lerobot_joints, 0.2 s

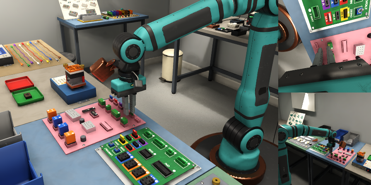R joints -1 -4 112 0 71 76, 606 12 55, 1 0 -100, 97 26 1, 14. Camera 838 751 512, -30 -84 -45, -94 34 0
{"j1.pos": -1.2, "j2.pos": -3.6, "j3.pos": 112.1, "j4.pos": 0.1, "j5.pos": 71.0, "j6.pos": 76.1, "grip.pos": 13}

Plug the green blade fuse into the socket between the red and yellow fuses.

{"j1.pos": 2.6, "j2.pos": -5.3, "j3.pos": 114.6, "j4.pos": -0.2, "j5.pos": 70.2, "j6.pos": 72.3, "grip.pos": 13}
